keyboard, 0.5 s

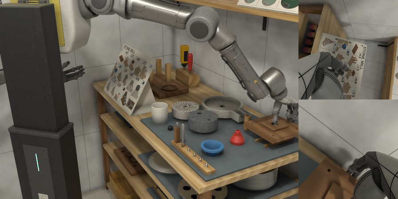R 530 647 1300, -4 100 -2, 90 5 43, 69, tips 12 8 134, 25 93 135, 7 93 135, -11 44 64. L -391 485 1684, 87 -49 -7, -36 -53 -77, 104, tips 9 10 133, 25 -112 135, 6 -113 135, -11 -113 131. Base. Camera 1520, -1 37 93, 100 3 0

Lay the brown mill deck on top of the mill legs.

R> a49 r56 w94 q6 x15 ring 0 3 -3 L> a1
